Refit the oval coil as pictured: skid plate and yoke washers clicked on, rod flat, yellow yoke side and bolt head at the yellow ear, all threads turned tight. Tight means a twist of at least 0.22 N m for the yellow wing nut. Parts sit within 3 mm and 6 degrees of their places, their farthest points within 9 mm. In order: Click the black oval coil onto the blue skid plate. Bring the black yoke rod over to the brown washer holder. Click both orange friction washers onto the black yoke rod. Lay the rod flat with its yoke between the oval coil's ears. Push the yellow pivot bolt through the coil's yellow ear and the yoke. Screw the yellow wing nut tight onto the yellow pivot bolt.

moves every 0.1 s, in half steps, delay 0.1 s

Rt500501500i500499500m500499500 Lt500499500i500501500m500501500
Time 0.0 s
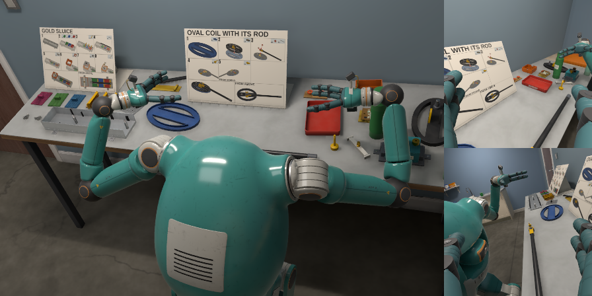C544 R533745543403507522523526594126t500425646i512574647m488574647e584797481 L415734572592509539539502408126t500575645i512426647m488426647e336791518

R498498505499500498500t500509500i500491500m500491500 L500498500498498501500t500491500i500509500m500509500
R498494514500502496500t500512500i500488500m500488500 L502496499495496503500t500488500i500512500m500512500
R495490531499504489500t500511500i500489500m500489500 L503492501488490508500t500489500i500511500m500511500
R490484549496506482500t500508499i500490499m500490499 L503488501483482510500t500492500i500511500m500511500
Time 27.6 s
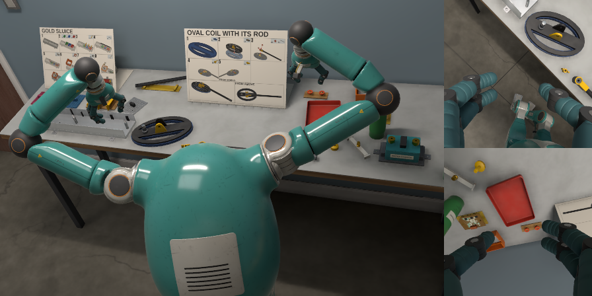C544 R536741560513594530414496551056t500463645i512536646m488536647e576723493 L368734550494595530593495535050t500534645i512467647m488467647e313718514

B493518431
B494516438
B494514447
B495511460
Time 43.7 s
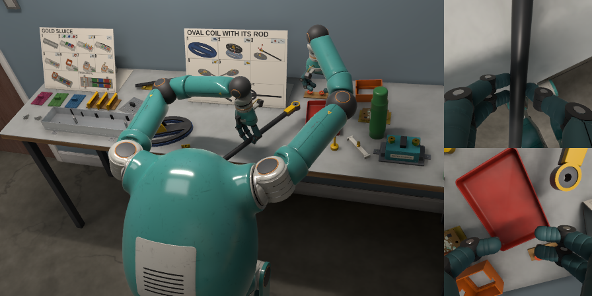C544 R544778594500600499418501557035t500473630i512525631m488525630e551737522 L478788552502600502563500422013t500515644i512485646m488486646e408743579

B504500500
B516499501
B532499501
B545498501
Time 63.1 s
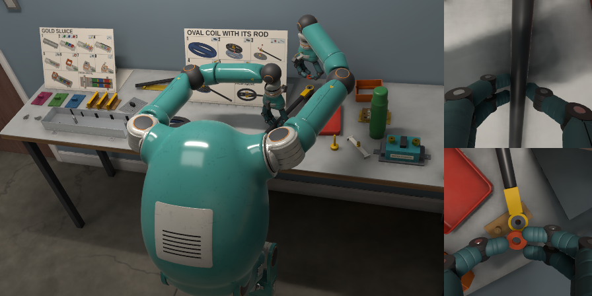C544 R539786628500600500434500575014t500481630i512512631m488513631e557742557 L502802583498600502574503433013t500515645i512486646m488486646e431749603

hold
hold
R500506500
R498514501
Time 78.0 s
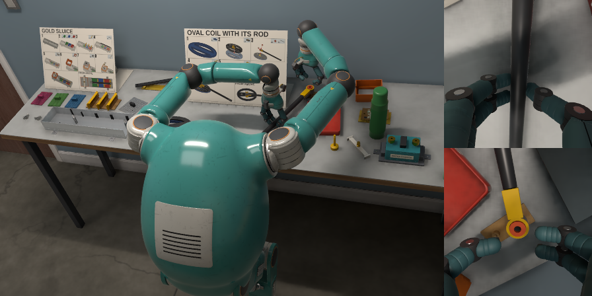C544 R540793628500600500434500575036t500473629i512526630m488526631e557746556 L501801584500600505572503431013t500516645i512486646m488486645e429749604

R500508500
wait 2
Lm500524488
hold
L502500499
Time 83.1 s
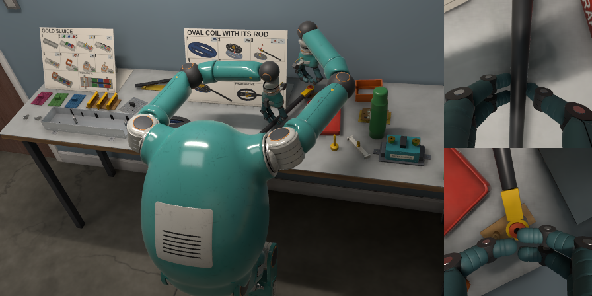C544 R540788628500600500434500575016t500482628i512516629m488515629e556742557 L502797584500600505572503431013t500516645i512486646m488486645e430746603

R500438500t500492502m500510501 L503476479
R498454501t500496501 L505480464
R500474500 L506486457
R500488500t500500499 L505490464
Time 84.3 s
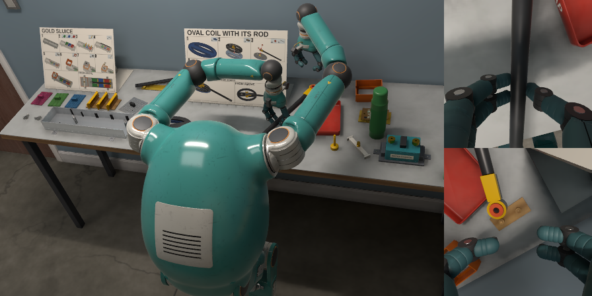C544 R540775629500600500434500575040t500471630i512528631m488528631e554737558 L503791574500600505572503431013t500516645i512486646m488486645e434743601

Rt500470516i500535516m500535516
Rt500464510i500538509m500538509
hold
Rt500483499i500512499m500512499
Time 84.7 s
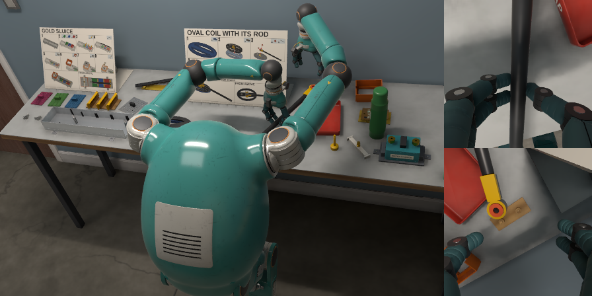C544 R540775628500600500434500575113t500437647i512567647m488567647e554737558 L503791574500600505572503431013t500516645i512486646m488486645e434743601

Rt500492499i500504500
hold
R502498499501500502500t500504500i500495500m500495500 L500498500499500498500
R506492499504502503500t500512500i500488500m500488500 L498496501496502495500
R513484499507502506500i500489500m500488500 L499494503492502493500
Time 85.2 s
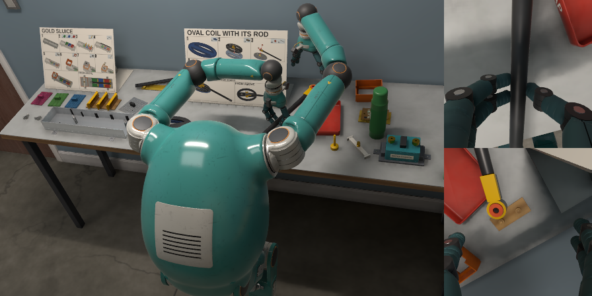C544 R540775628500600500434499576125t500428646i512570647m488570647e555737557 L503791574501600504572502431013t500516645i512486646m488486645e433743601

R522472494514504511500t500510500i500489500m500489500 L499488507486504489500
R531460490521506517500t500507500i500489500m500489500 L499484512481506483500
R530454479525508521500t500506500i500489500m500489500 L497482512477508480500
R520456468526510523500t500505500i500489500m500489500 L497480512475508479500
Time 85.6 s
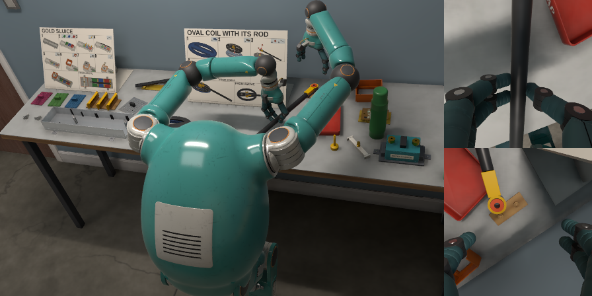C544 R545768627490599513438484577097t500441646i512556647m488555647e564736549 L503788576511599492569487429013t500516645i512486646m488486645e426747605

R505468449525508521500t500506500i500489500m500489500 L499480512475508479500
R490480432523508520500t500507500i500489500m500488500e565510399 L499482512475508479500
R473494418520506519500t500508500i500489500m500488500e558504389 L497482512474508477500
R458504409518506516500t500509500i500488500m500488500 L497482512474508477500
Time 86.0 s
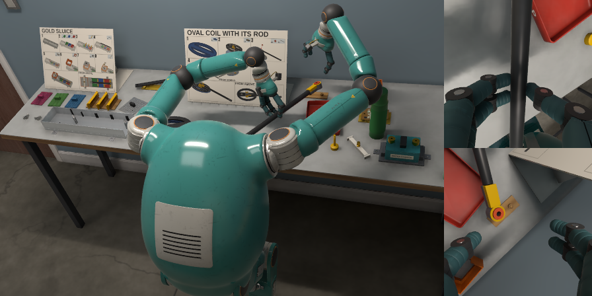C544 R545761615476592532448460576077t500448646i512543647m488542647e578738527 L503784578526593472560462430013t500516645i512486646m488486645e416754609

R452512408516506515500t500509500i500490500m500495500 L497482512475508479500
R454512411515504513500t500509500i500495500m500495500 L499480512475508479500
R461510426512502512500t500509500i500496500m500497500 L497482512475508479500
R468508440510502511500i500499500m500499500 L498482514475508479500
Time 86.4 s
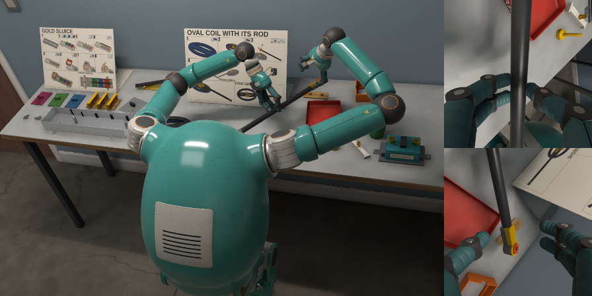C544 R535763596469585544455447572057t500459646i512533647m488534647e584735503 L503780579538580453548440436013t500516645i512486646m488486645e410762609

R479506459t500507498i500492498m500492498 L500484513475508479500
R489504476502500504500t500503500i500499500m500498500 L500486509477506480500
R495504489502500504500t500507498i500495499m500495499 L499490507484504485500
Rt500502500i500503500m500502500 L500494504489502492500
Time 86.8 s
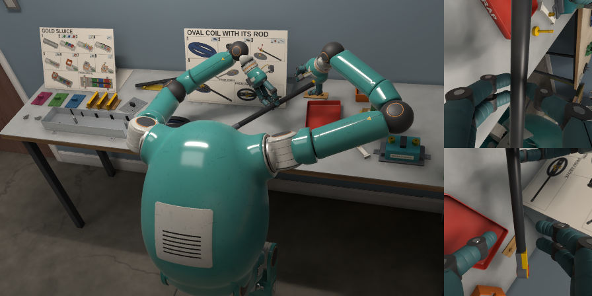C544 R531764588466581547458442570046t500466645i512529646m488529646e583731494 L503776582546564438535423447013t500516645i512486646m488486645e407769608

R500500500i500502500m500502500 L500496500
hold
hold
hold
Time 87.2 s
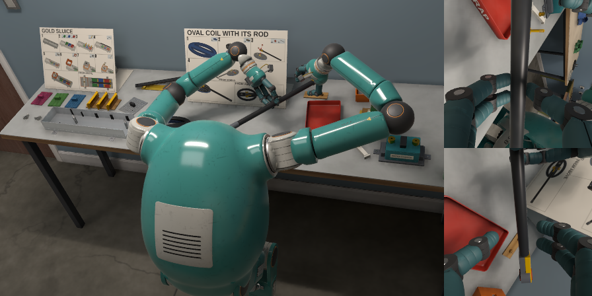C544 R531765588465581547459441570045t500468645i512530646m488530646e583731494 L503776582547560435533420449013t500516645i512486646m488486645e407770608

R497504504t500504500i500496500m500496500
R493510510501498497500
R488518517t500504500
R483526521501496497500t500507498i500495499m500495499
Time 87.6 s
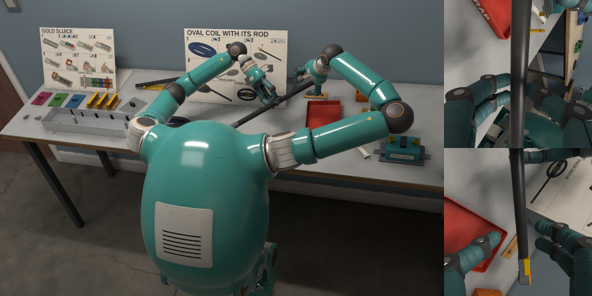C544 R530767590466581547458442569038t500471645i512527646m488527646e584733497 L503776582547561436533420449013t500516645i512486646m488486645e407770608

R483528521t500502500i500499500m500499500
R487526519t500507498i500495499m500495499
R488524517t500498501i500501501m500501501
R489524514500498500500
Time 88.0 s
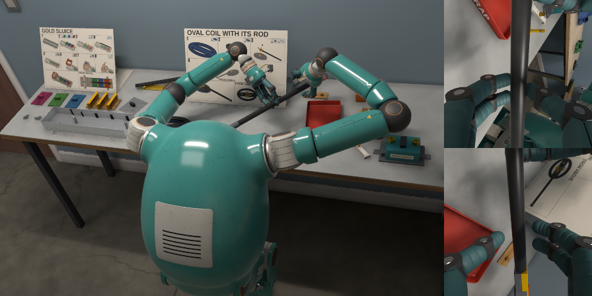C544 R526772594466581547456442568030t500477644i512524646m488524646e584737503 L503776582547561436533421449013t500516645i512486646m488486645e407770608

R493520512 Lm500525486
R495514509
R495506504
R498502501
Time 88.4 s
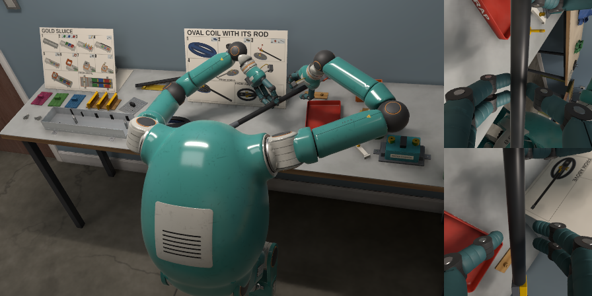C544 R525776596465581547455442568035t500473645i512526647m488526647e584740506 L503776582547561436533420449013t500516645i512486646m488487645e407770608

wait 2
Rt500504500i500495500m500495500
hold
Rt500504500i500495500m500495500
Rt500504500i500494500m500495500
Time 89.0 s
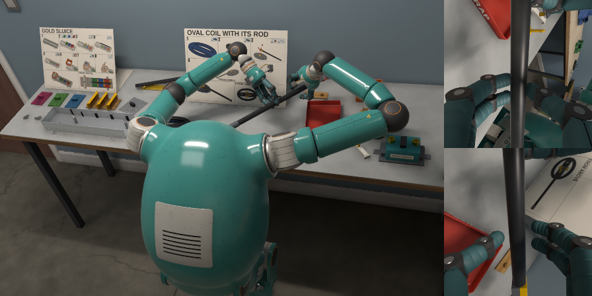C544 R525776596465581547455442568028t500476645i512522647m488522647e584740506 L503776582547561436533420449013t500516645i512486646m488487645e407770608

Rt500504500i500495500m500495500
Rt500504500i500494500m500495500
Rt500504500i500494500m500495500
Rt500504500i500494500m500495500
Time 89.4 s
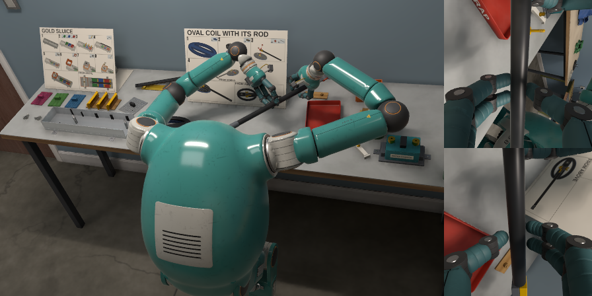C544 R525776596465581547455442568018t500481645i512516647m488517647e584740506 L503776582547561436533420449013t500516645i512486646m488487645e407770608

Rt500499500i500499499m500495500
Rt500505499i500495498m500496499
Rt500517493i500486494m500488495
Rt500528485i500478490m500481490
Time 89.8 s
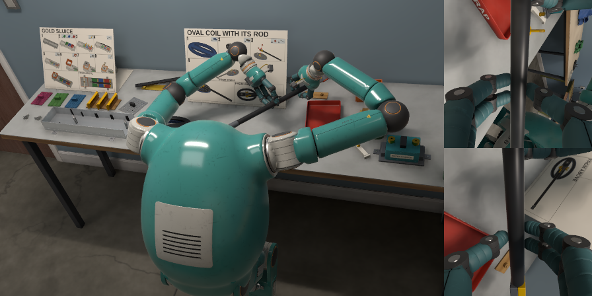C544 R525776596465581547455442568015t500481646i512514647m488514647e584740506 L503776582547561436533420449013t500516645i512486646m488487645e407770608

Rt500530483i500476488m500478488
Rt500530484i500476488m500478489
Rt500529484
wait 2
Lt500485494i500512496m500514494
Lt500499500i500501500m500501500
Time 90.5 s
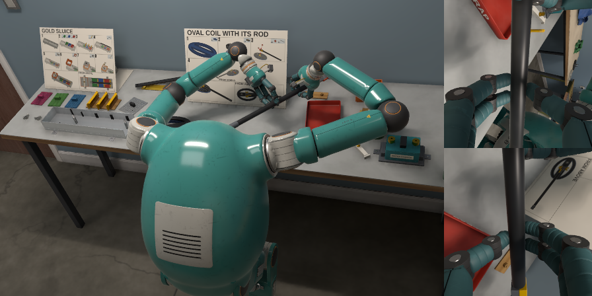C544 R525776596465581547455442568012t500484644i512513646m488513646e584740506 L503776582547560435532420449013t500516645i512486646m488486645e407770608

Lt500502500i500499500m500499500
Lt500503500i500498500m500498500
Lt500503499i500497499m500497499
Lt500507500i500491499m500492500
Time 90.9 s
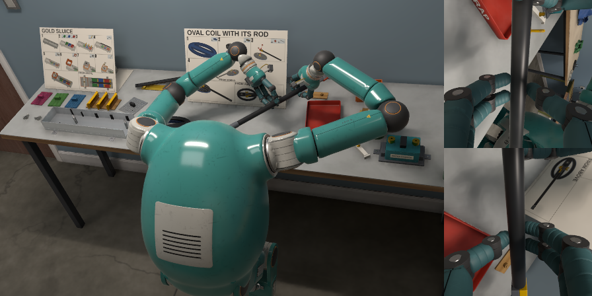C544 R525776596465581547455442568012t500484644i512513646m488513646e584740506 L503776582547560436533420449019t500519645i512483647m488484646e407770608

L500500500500502500500t500515500i500483499m500482500
Lt500514500i500485500m500484501
Lm500490501
Lt500504500
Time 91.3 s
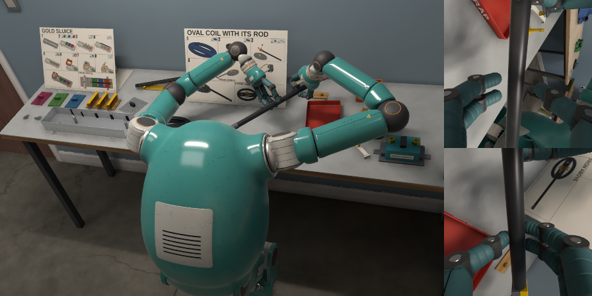C544 R525776596465581547455442568012t500484644i512513646m488513646e584740506 L503776582546561435532420449048t500533645i512468646m488468646e408770608

hold
hold
hold
hold
L499498503
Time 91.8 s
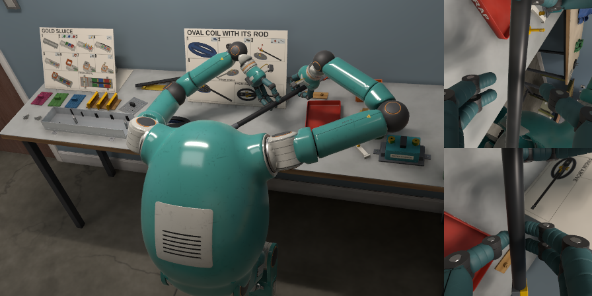C544 R525776596465581547455442568012t500484644i512513646m488513646e584740506 L503776582546561435532420449052t500535645i512466646m488466647e408770608

L494494507
L488484517
L481476526
L477470531
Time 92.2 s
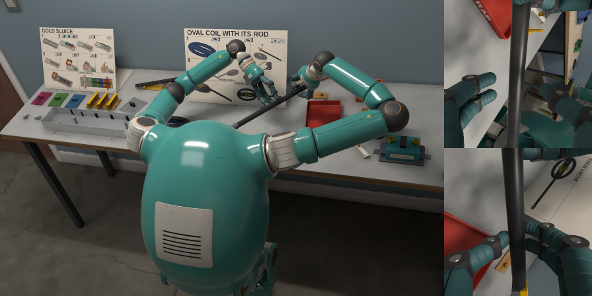C544 R525776596465581547455442568012t500484644i512513646m488513646e584740506 L500773585546560435532420449052t500535645i512466646m488466647e406768609

L478468533
L480472527
L486482518
L492490511
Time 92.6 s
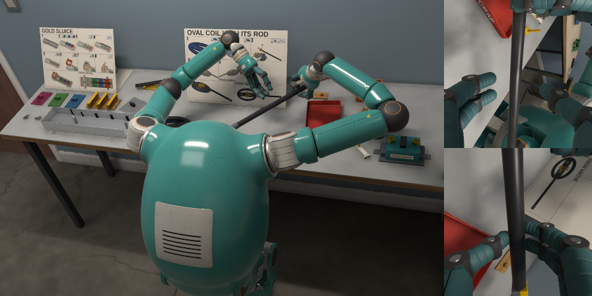C544 R525776596465581547455442568012t500484644i512513646m488513646e584740506 L496767591546561435532420449052t500535645i512466646m488466647e404764610

hold
hold
hold
B497499499
B490495495
